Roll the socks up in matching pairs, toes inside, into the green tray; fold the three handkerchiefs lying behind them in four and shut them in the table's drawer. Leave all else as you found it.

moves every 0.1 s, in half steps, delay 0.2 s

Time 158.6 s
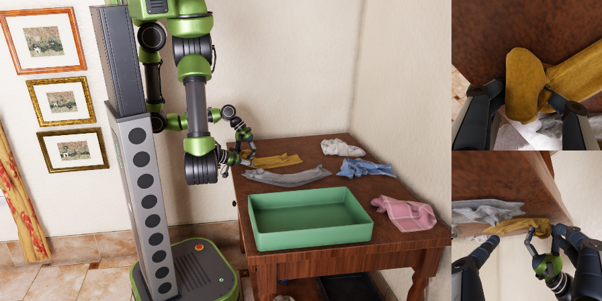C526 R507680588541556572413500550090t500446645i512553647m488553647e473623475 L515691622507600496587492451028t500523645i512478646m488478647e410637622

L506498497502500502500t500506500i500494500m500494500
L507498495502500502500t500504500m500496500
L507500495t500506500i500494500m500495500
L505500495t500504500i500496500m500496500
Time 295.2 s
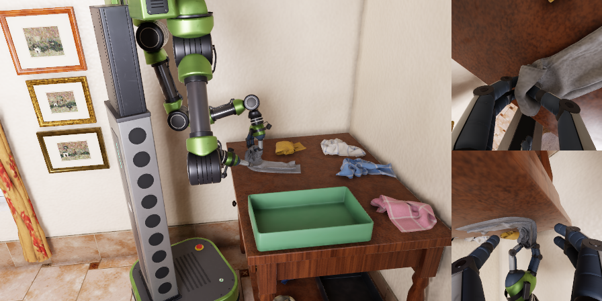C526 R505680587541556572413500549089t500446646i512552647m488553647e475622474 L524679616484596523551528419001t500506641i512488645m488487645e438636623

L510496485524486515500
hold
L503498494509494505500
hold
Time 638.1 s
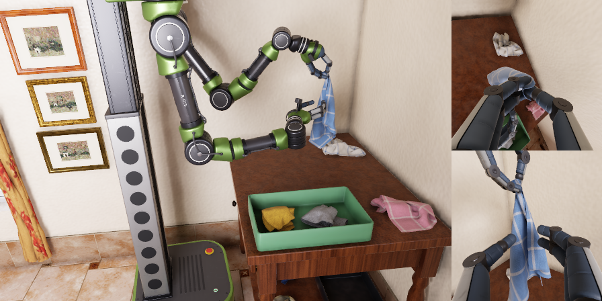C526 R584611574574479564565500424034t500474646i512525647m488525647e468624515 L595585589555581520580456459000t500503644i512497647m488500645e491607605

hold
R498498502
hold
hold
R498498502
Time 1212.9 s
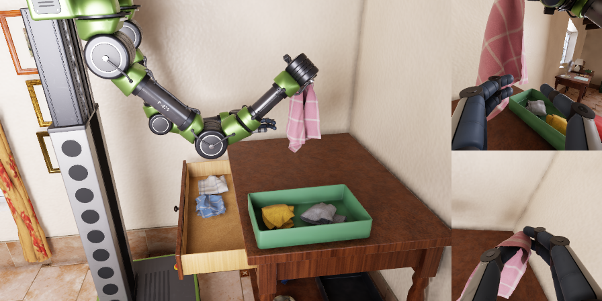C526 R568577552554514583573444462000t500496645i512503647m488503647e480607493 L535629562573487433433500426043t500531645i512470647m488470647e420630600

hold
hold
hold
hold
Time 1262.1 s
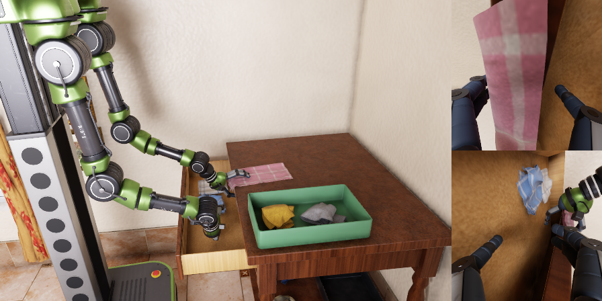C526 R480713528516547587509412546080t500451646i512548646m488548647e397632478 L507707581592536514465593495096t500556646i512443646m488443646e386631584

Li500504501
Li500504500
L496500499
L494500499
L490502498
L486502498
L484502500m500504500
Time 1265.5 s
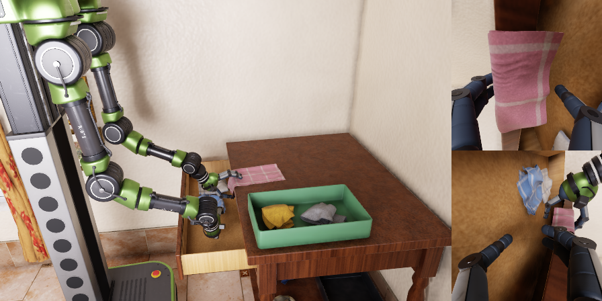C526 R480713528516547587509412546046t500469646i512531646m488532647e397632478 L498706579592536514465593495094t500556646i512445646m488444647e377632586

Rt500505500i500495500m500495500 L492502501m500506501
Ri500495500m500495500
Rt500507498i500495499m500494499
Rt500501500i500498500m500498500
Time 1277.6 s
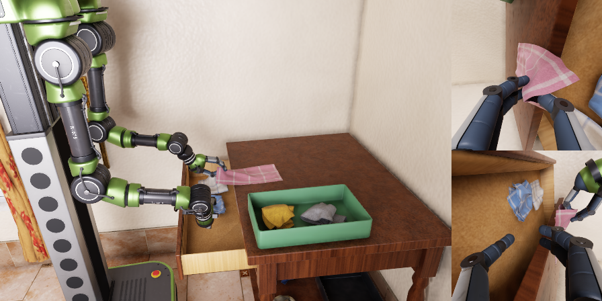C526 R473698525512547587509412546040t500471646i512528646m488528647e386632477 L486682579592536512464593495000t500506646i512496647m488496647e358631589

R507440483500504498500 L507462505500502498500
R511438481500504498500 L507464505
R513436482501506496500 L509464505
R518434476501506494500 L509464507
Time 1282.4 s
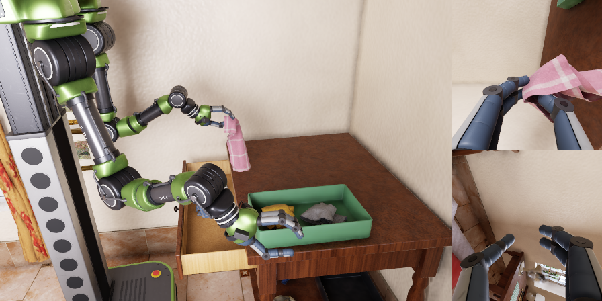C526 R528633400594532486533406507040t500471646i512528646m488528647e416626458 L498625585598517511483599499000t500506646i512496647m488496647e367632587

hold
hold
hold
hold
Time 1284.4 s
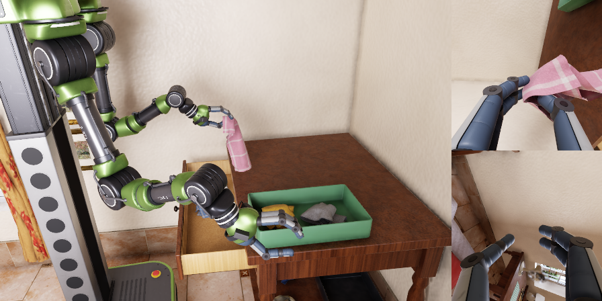C526 R528633400594532486533406507040t500471646i512528646m488528647e416626458 L496624583598518512482598493000t500506646i512496647m488496647e366632587

L475490466480492501500
L473490464478492501500
L472492459476490500500
L472494457474490500500
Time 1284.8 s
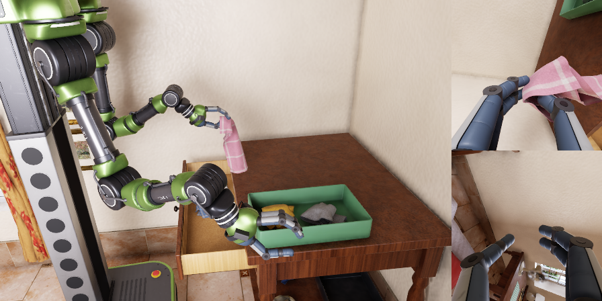C526 R528633400594532486533406507040t500471646i512528646m488528647e416626458 L493622578597520515483597482000t500506646i512496647m488497647e365632588

L473494453473488502500
L473496451473490504500
L475496450473488506500
L476498448472488508500
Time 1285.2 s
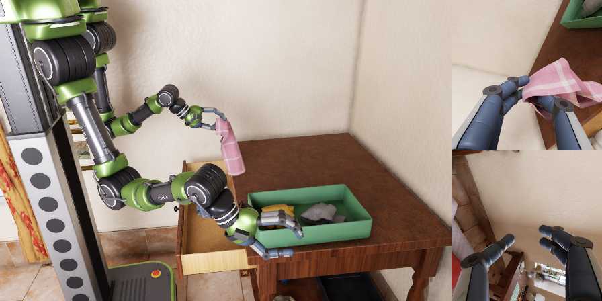C526 R528633400594532486533406507040t500471646i512528646m488528647e416626458 L489622571596523517484594469000t500506646i512496647m488497647e364632589

L478498448472488508500
L478500446472490508500
L478500446472490508500
L478500446472490508500
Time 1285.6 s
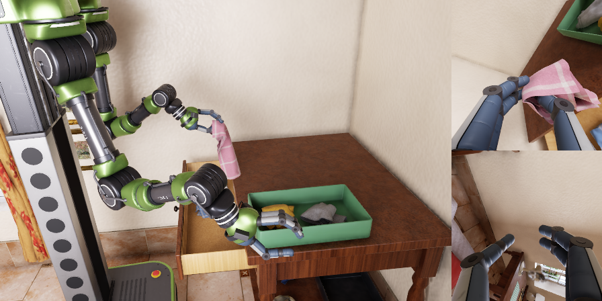C526 R528633400594532486533406507040t500471646i512528646m488528647e416626458 L485621563594529520483587455000t500506646i512496647m488497647e366632589

L480498444472488508500
L482498445472488508500
L484498445474488508500
L484500447474488510500
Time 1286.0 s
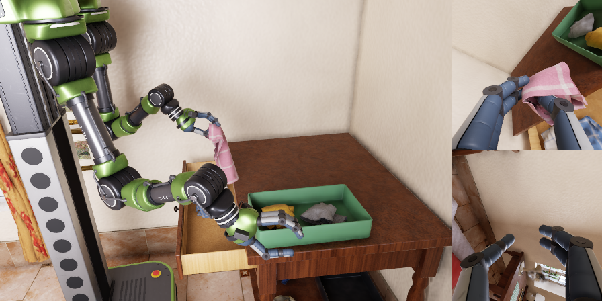C526 R528633400594532486533406507040t500471646i512528646m488528647e416626458 L482622555591535520482579442000t500506646i512496647m488497647e369632588

L484500447474488512500
L484500447476488514500
L486500445476490514500
L486500443475490516500
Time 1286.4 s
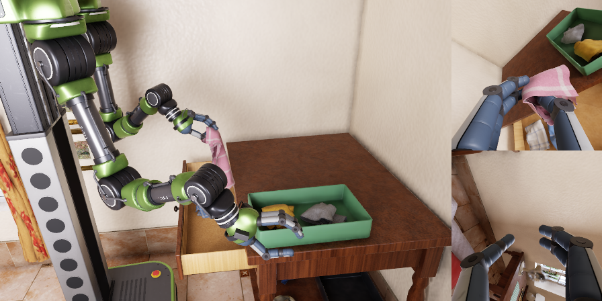C526 R528633400594532486533406507040t500471646i512528646m488528647e416626458 L480622546588543521483569430000t500505646i512496647m488497647e373632586

L488500444475490516500
L488500444477488517500
L490502444477488517500
L490502446477488517500
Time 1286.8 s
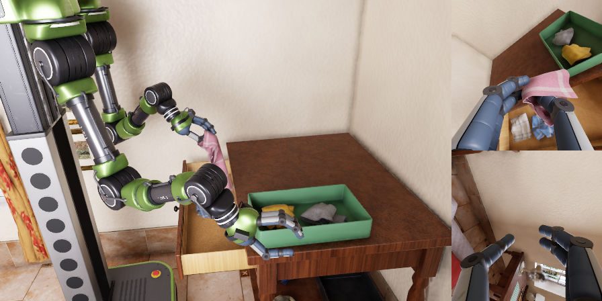C526 R528633400594532486533406507040t500471646i512528646m488528647e416626458 L478622537583553520482558421000t500505645i512496647m488497647e378632582

L490502446475488516500
L490502444475490516500
L490504444475490516500
L492504444477490517500
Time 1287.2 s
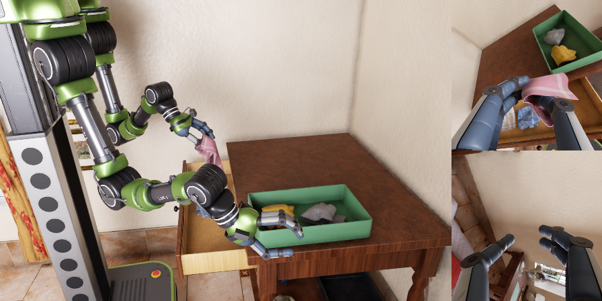C526 R528633400594532486533406507040t500471646i512528646m488528647e416626458 L477623528576562518483547413000t500505645i512496647m488497647e383631578

L494504446477488517500
L494502445479488517500
L494504445479488519500
L494504445481490521500
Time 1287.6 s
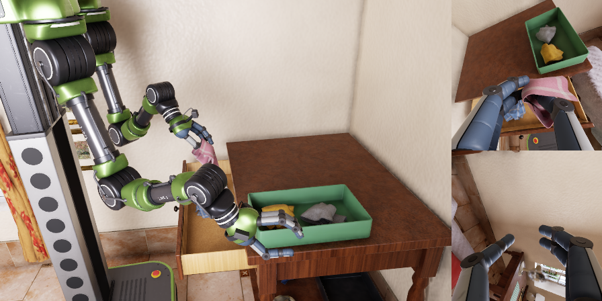C526 R528633400594532486533406507040t500471646i512528646m488528647e416626458 L476624519569571514484534407000t500505645i512496647m488497647e387630573

L496504445481490521500
L496504445482490524500
L498504445482490524500
L498506445482490524500
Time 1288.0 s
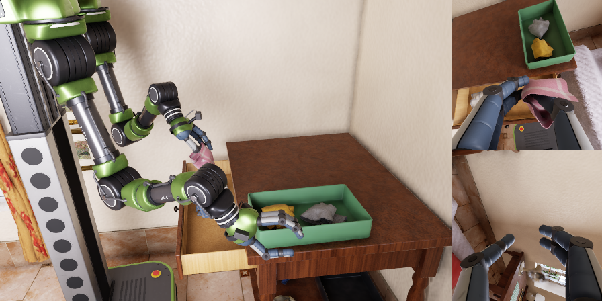C526 R528633400594532486533406507040t500471646i512528646m488528647e416626458 L475625510560579510487523403000t500505645i512496647m488497647e392628569

L498506447483490522500
L498506445483490522500
L498506447482490524500
L498506445482490524500
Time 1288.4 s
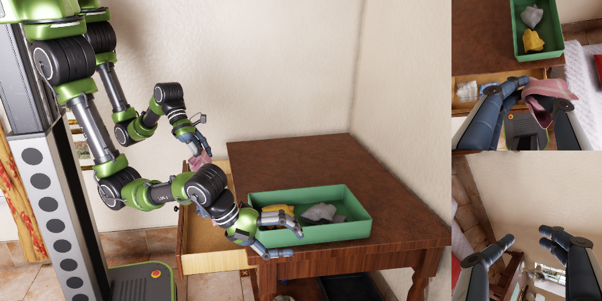C526 R528633400594532486533406507040t500471646i512528646m488528647e416626458 L475626501549587506490512401000t500505645i512496647m488497647e397626564

L498506447484490524500
L500504447484490524500
L500504449486492524500
L501504452488492523500
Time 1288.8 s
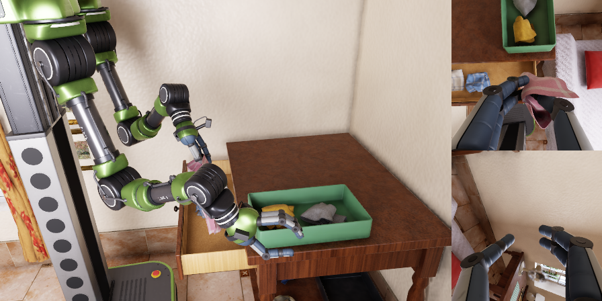C526 R528633400594532486533406507040t500471646i512528646m488528647e416626458 L475628493538592500495503400000t500505645i512496647m488497647e402623559

L501506456489492521500
L500506460491492521500
L500504464491494519500
L499504465491494517500
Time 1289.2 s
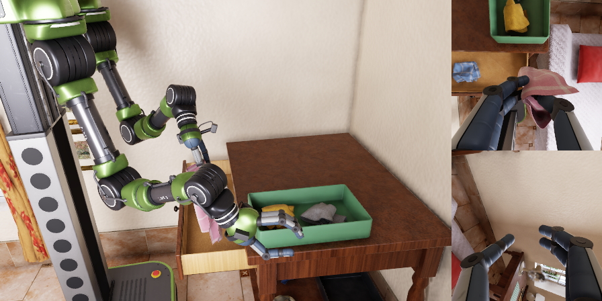C526 R528633400594532486533406507040t500471646i512528646m488528647e416626458 L475629485526596496500496400000t500505645i512496648m488497647e406620555

L501502470492494515500
L500502474494496513500
L499502478494496511500
L499502482495496509500
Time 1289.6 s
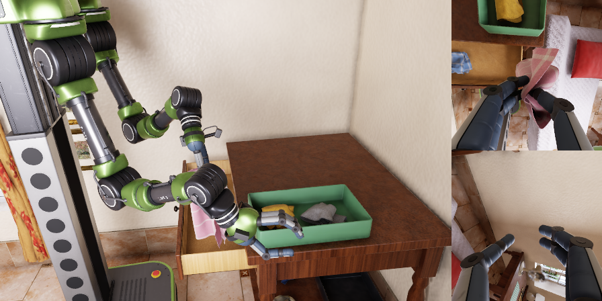C526 R528633400594532486533406507040t500471646i512528646m488528647e416626458 L475630479517598492504492400000t500505645i512496648m488497647e409618552

hold
hold
L498498500
hold
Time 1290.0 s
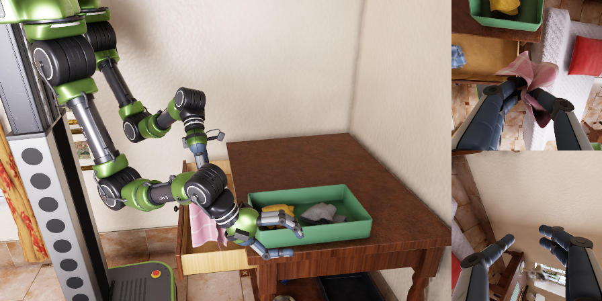C526 R528633400594532486533406507040t500471646i512528646m488528647e416626458 L475631475512599490506489401000t500505645i512496648m488497647e411617551

hold
hold
hold
hold
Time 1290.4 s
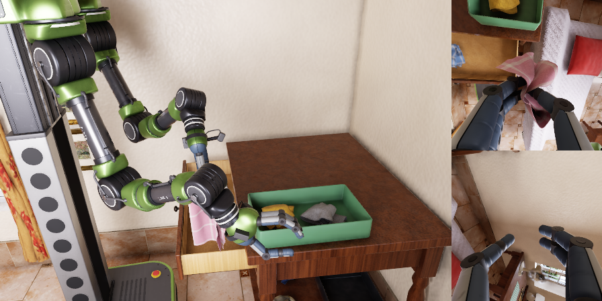C526 R528633400594532486533406507040t500471646i512528646m488528647e416626458 L475631475511599490506489401000t500505645i512496648m488497647e411616551

hold
hold
hold
hold
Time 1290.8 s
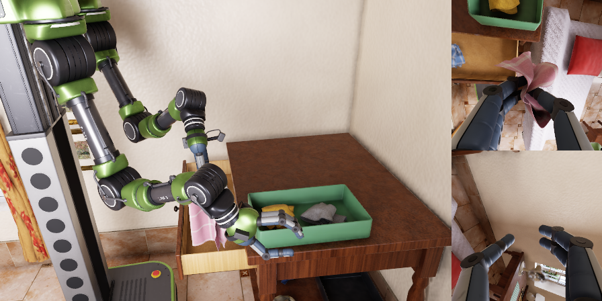C526 R528633400594532486533406507040t500471646i512528646m488528647e416626458 L475631475511599490506489401000t500505645i512496648m488497647e411616551

hold
hold
hold
hold
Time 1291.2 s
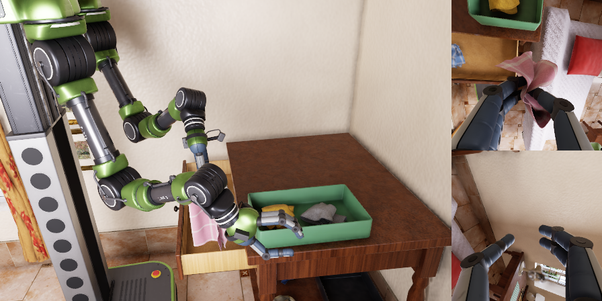C526 R528633400594532486533406507040t500471646i512528646m488528647e416626458 L475631475511599490506489401000t500505645i512496648m488497647e411616551

hold
hold
hold
hold
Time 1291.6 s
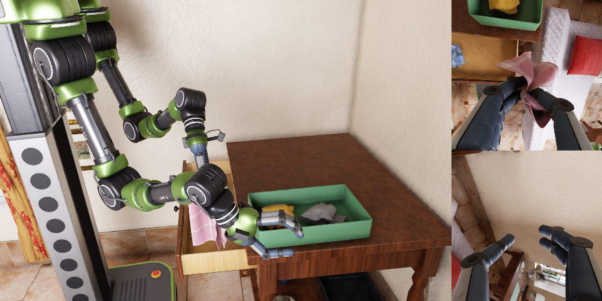C526 R528633400594532486533406507040t500471646i512528646m488528647e416626458 L475631475511599490506489401000t500505645i512496648m488497647e411616551

hold
hold
hold
hold
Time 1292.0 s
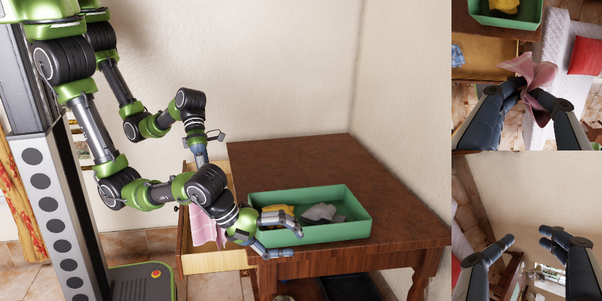C526 R528633400594532486533406507040t500471646i512528646m488528647e416626458 L475631475511599490506489401000t500505645i512496648m488497647e411616551

hold
L498498498500498500500
L499498494502496500500
L500498490500494500500
L500500488500492500500
L500502486500488500500
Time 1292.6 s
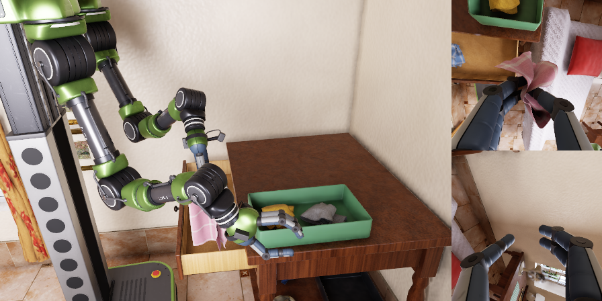C526 R528633400594532486533406507040t500471646i512528646m488528647e416626458 L475631474511599490507489401000t500505645i512496648m488497647e411616550

L500504484500486500500
L501506482500484500500
L501508482500484500500
L501510482500482500500
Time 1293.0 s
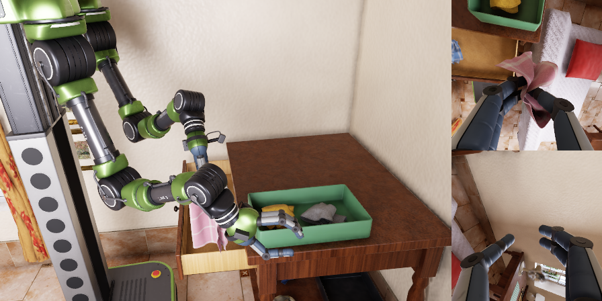C526 R528633400594532486533406507040t500471646i512528646m488528647e416626458 L476631472512599491513490401000t500505645i512495648m488497647e411616549

L500514484500480500500
L502516486500480500500
L502518488500480500500
L502520490500480500500
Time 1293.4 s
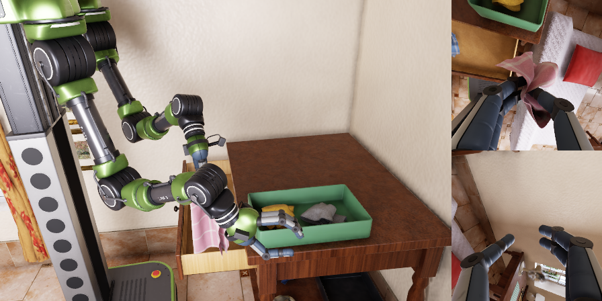C526 R528633400594532486533406507040t500471646i512528646m488528647e416626458 L476633469512599493523490403000t500505645i512495647m488497647e411615547

L499522492498480498500
L499524494498480498500
L499526496500480498500
L498526498500480500500
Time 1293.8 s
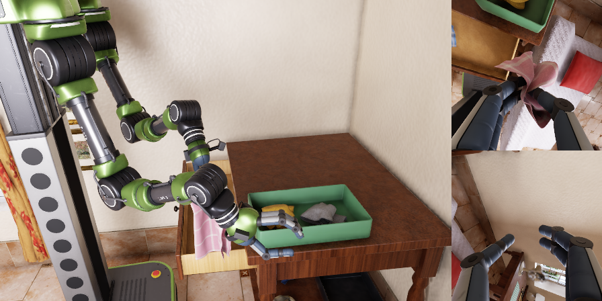C526 R528633400594532486533406507040t500471646i512528646m488528647e416626458 L477636467513599494533490406000t500505645i512495647m488497647e410615546

L498526498500482500500
L498532502500486500500
L499538504500490500500
L499544508
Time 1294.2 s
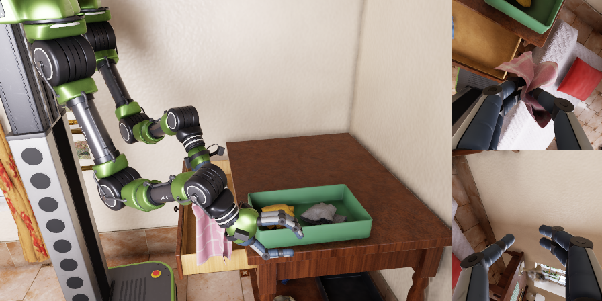C526 R528633400594532486533406507040t500471646i512528646m488528647e416626458 L477641466514599495542490410000t500505645i512495647m488497647e408616546

L498548512
L496548516
L495544517498498500500
L496536524
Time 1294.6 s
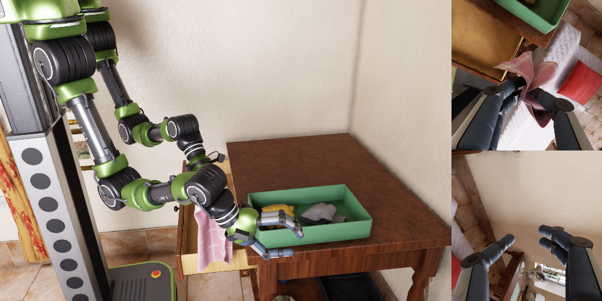C526 R528633400594532486533406507040t500471646i512528646m488528647e416626458 L477648467514599496545490411000t500505645i512495647m488497647e406617548

L495530532496498497500
L494526542
L495522548496500497500
L494522552496500497500
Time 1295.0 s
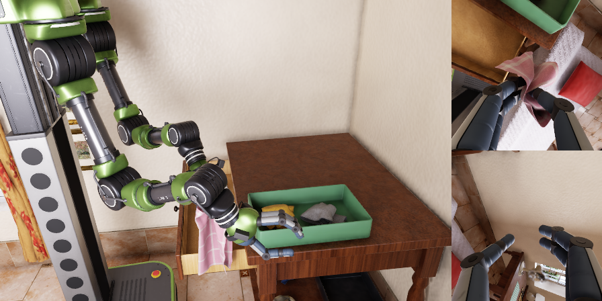C526 R528633400594532486533406507040t500471646i512528646m488528647e416626458 L477654471514599495546489412000t500505645i512495647m488497647e404619551

L494522552496502497500
L494522550496504497500
L495522548496506497500
L495520546494508497500
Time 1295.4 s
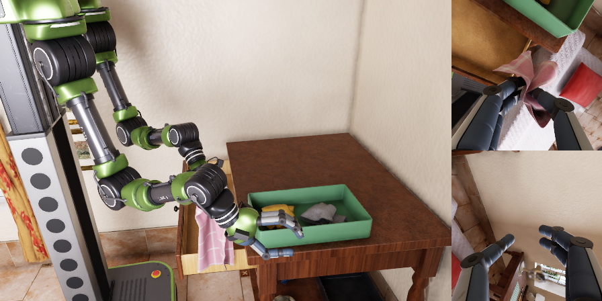C526 R528633400594532486533406507040t500471646i512528646m488528647e416626458 L476658478515599493545487412000t500505645i512495647m488497647e401623557

L495520546494508499500
L495518544496508499500
L494516540496506499500
L495512536496506497500
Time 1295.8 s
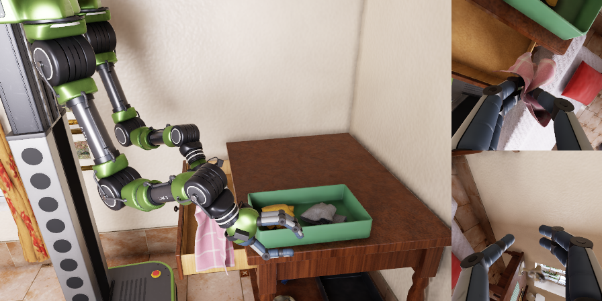C526 R528633400594532486533406507040t500471646i512528646m488528647e416626458 L476661485516598490541484410000t500505645i512495647m488497647e397626563

L495510532
L496510528498504498500
L497506522498504500500
hold
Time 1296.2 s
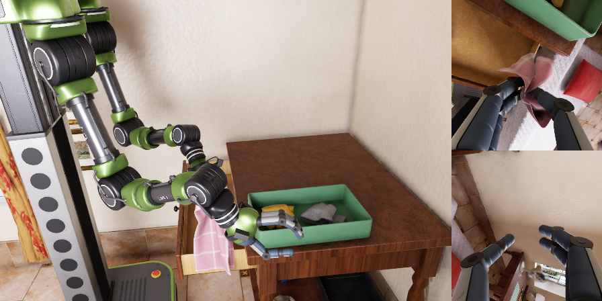C526 R528633400594532486533406507040t500471646i512528646m488528647e416626458 L475663490517598488538482409000t500505645i512495647m488497647e394628568

hold
L497500504
hold
hold
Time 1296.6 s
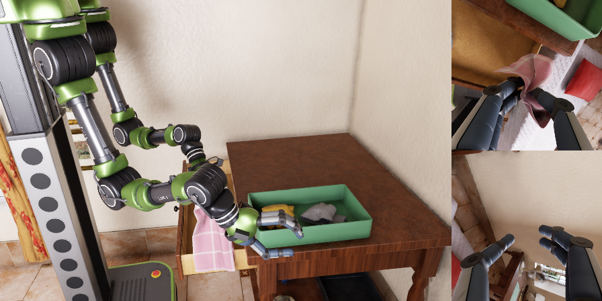C526 R528633400594532486533406507040t500471646i512528646m488528647e416626458 L475664492516598487537482409000t500505645i512495647m488497647e393628570

hold
hold
hold
hold
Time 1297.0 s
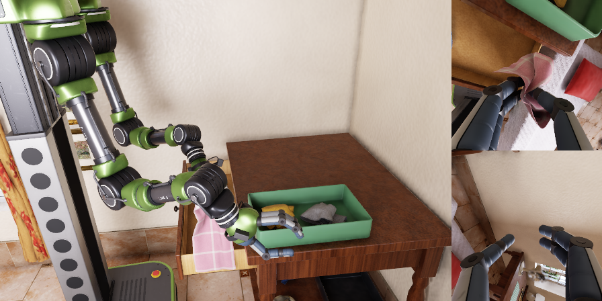C526 R528633400594532486533406507040t500471646i512528646m488528647e416626458 L475664493516598487537482409000t500505645i512495647m488497647e393628570

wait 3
L497502506498502498500
L498504512
L497508520498504498500
L498510524496506497500
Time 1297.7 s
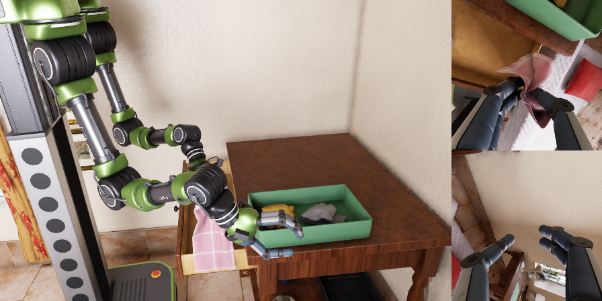C526 R528633400594532486533406507040t500471646i512528646m488528647e416626458 L475664493516598487537481409000t500505645i512495647m488497647e393628570

L495514530496508499500
L497518536496508497500
L494520538496510497500
L496522540494510497500
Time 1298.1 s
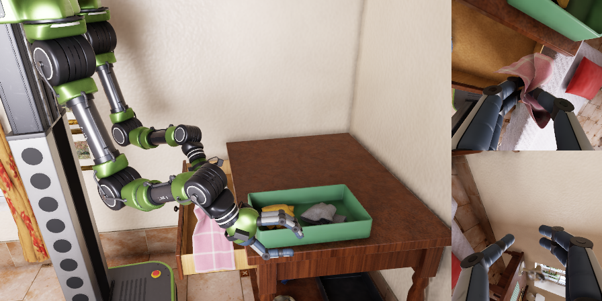C526 R528633400594532486533406507040t500471646i512528646m488528647e416626458 L475666496517597485533480408000t500505645i512496647m488497647e391629572

L494522542494510497500
L496522542494510497500
L496524542494512499500
L496524542494512499500
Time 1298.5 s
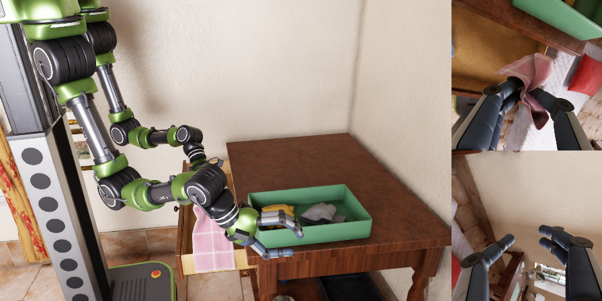C526 R528633400594532486533406507040t500471646i512528646m488528647e416626458 L475670502517597481528477407000t500505645i512496647m488497647e388630576

L496524540494512499500
L496524540494512499500
L496524540494512497500
L496524540494512497500
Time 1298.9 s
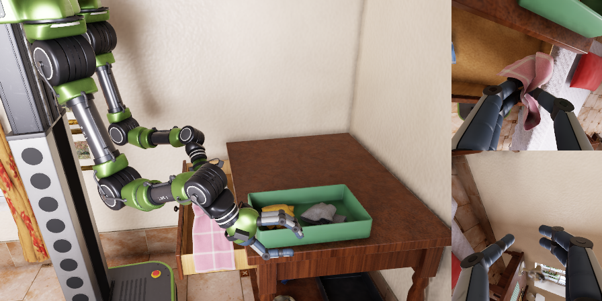C526 R528633400594532486533406507040t500471646i512528646m488528647e416626458 L474674508517596477522474406000t500505645i512496647m488497647e386631579

L494524540496512499500
L494524540496512499500
L496524540496510499500
L496526540496510499500
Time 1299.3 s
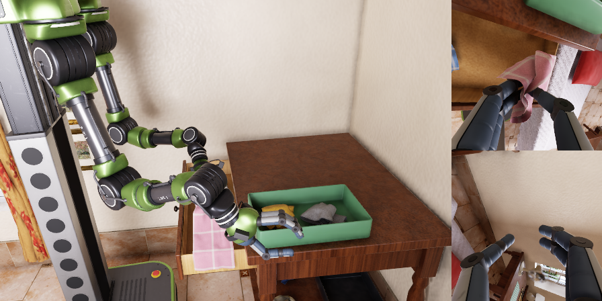C526 R528633400594532486533406507040t500471646i512528646m488528647e416626458 L474678514516595474516471406000t500505645i512496647m488497647e383631581

L496526538496510499500
L496526538496510499500
L496526538496510499500
L494526538496510499500
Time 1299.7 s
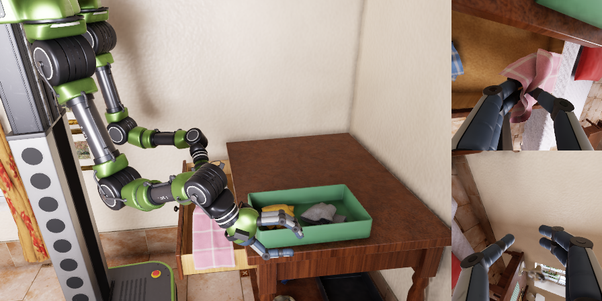C526 R528633400594532486533406507040t500471646i512528646m488528647e416626458 L473682520514595471511469405000t500505645i512496647m488497647e382631583

L495524534496508499500
L495522530496508499500
L496516524
L497514520498506500500
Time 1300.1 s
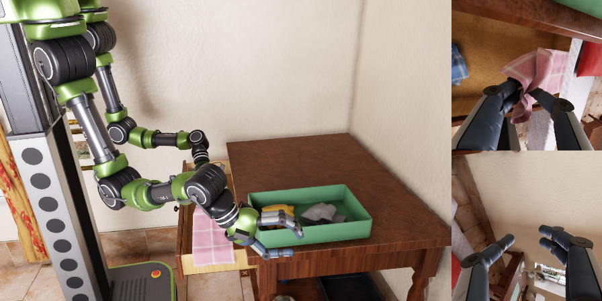C526 R528633400594532486533406507040t500471646i512528646m488528647e416626458 L473686525513594468506467406000t500505645i512496647m488497647e382632584

hold
hold
hold
hold
